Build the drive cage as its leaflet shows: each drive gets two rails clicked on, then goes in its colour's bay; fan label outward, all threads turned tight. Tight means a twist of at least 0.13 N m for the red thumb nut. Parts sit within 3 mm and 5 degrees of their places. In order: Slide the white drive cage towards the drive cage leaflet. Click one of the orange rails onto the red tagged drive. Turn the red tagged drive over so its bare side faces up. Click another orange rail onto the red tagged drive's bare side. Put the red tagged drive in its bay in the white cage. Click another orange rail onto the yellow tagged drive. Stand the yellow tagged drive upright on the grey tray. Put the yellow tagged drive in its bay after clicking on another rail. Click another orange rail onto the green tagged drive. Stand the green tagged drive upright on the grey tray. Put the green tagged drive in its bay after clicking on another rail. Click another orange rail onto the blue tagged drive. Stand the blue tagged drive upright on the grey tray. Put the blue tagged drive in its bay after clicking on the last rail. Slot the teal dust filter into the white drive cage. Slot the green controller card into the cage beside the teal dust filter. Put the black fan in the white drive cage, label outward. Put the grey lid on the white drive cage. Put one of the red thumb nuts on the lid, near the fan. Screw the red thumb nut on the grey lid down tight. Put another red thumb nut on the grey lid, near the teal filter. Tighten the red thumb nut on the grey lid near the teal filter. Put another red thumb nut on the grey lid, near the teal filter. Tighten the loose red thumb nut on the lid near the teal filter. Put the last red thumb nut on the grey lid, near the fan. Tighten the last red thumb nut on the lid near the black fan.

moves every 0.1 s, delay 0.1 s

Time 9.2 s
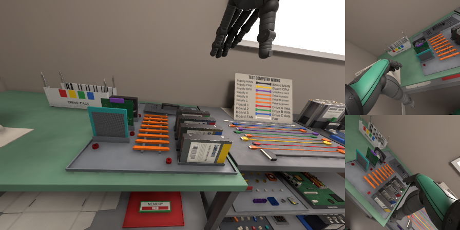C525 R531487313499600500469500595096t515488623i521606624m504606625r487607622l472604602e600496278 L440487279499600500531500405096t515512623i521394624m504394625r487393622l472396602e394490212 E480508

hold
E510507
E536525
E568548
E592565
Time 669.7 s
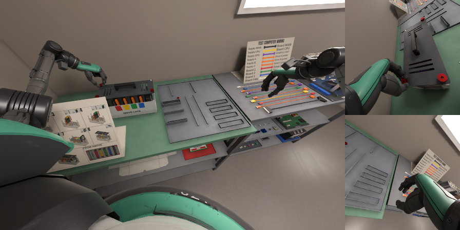C549 R611579356500600500503500600028t515525624i524568625m507568625r490540566l479539560e609561254 L401593394500600500416500445009t517468624i524446625m506443626r490459557l478458552e404550305 E517549

L500499500500499500500t499497499i500501499m500502499r500499500
L500499500500498500500t500501500i500499500m500499500r500501500
Lt500501500i500498500m500498500
L500499500500496500500t500502500i500498500m500498500r500501500
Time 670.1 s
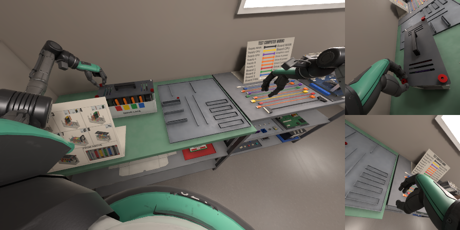C549 R611579356500600500503500600028t515525624i524568625m507568625r490540566l479539560e609561254 L401593394500600500417500444012t517470624i524445625m507442626r490458556l478458551e404551304 E517549

L500499500500482500500t500502500i500498500m500498500
L500498500500467500500t499506500i500492500m500493500r500500502l500501501
L501497500501458500500t499505500i500491500m500493499r500499504l501502503
L502498500501452499500t499502500r500501505l501503503e489521471
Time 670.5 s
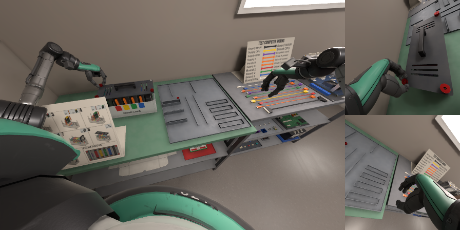C549 R611579356500600500503500600028t515525624i524568625m507568625r490540566l479539560e609561254 L400593394500600499429499429016t517472625i524442625m507440626r490459556l478458551e398556297 E517549

L502499499501448499500t499498499r500501503l501501505
L501500500501446500500t499497500r500502504e502515489
L500500501500446500500l500500502
L500501501500444500500r500500502l500500502
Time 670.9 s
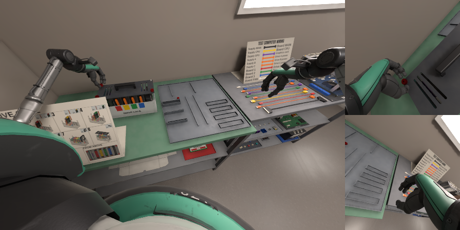C549 R611579356500600500503500600028t515525624i524568625m507568625r490540566l479539560e609561254 L400592394500600500495500400026t515475624i524434625m507434625r490460561l479461556e395563288 E517549

L499500501500442500500t500496500i500503500m500504500r500499503l500500502
L499500501500442500500t500494500i500504500m500505500
L499500501500442501500i500504500m500505500
L500501500499442501500t500495500i500504500m500505500
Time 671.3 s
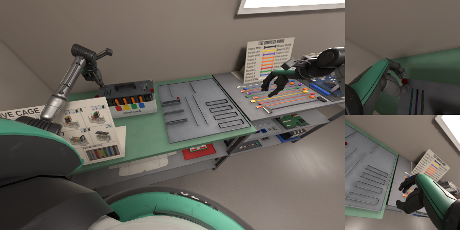C549 R611579356500600500503500600028t515525624i524568625m507568625r490540566l479539560e609561254 L400592394501600500572499430021t515471625i524435625m507435625r490460565l479461559e406567296 E517549

L501501500499450500500t500500499i500504500m500505500
L502500500499472501500i500505500m500505500
L501500500499499501500i499505500m499500499
L501500499499527500500i499505500
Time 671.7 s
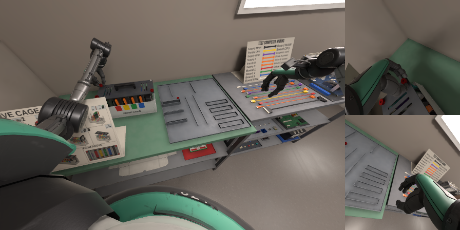C549 R611579356500600500503500600028t515525624i524568625m507568625r490540566l479539560e609561254 L400593394500600501600500501014t515469624i524441625m507440626r490460566l479461559e420562310 E517549

L502500499499547500500t500501500i500505500
L502499498499556500500i500501500m500501500e457509462
L502498498499557500500t501495499i499502498m500503499r500500499
L502498499499557500500t501490498i498505498m500505498r500500497l500500497
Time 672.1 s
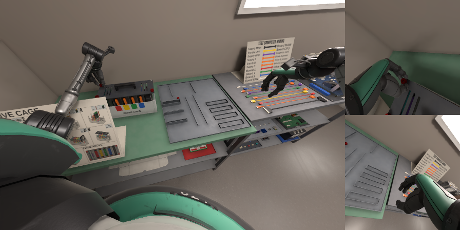C549 R611579356500600500503500600028t515525624i524568625m507568625r490540566l479539560e609561254 L400593394500600500583500445014t515470624i524444626m506439625r490460566l479461559e408567298 E517549

L502499500500557499500t501488497i498507497m500506497l501500497
L502498500500556499500r500500497
L501498500500555499500t501490497m500507498r500500497l501499498
L500498500500554499500l500500498
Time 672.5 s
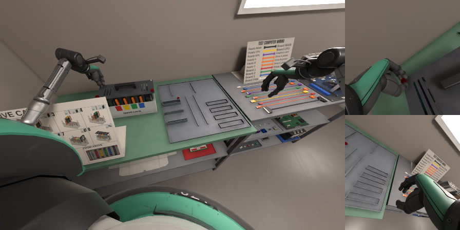C549 R611579356500600500503500600028t515525624i524568625m507568625r490540566l479539560e609561254 L400593394500600499524499403010t515467623i523444625m506440625r491460563l479461557e396564288 E517549

L500498500500553499500r500500497l500500498
L500499500500548499500r499500497l500500498
L500500501500543499500
L500500500500536500500m500504498r500499497l500499498
